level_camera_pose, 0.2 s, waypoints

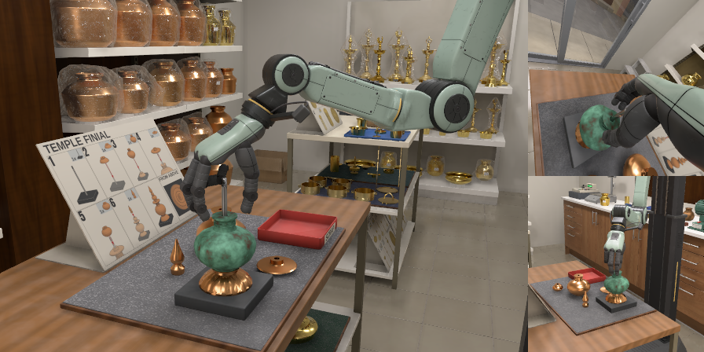R -69 288 853, 0 100 0, -94 0 -35, 60, tips 20 17 149, 31 96 150, 8 96 150, -14 48 80. Camera 476, 0 26 97, 100 -1 0
R483572463500600500406500465060t500500500i500500500m500500500r500500500

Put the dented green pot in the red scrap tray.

R483576463500600500406500466060
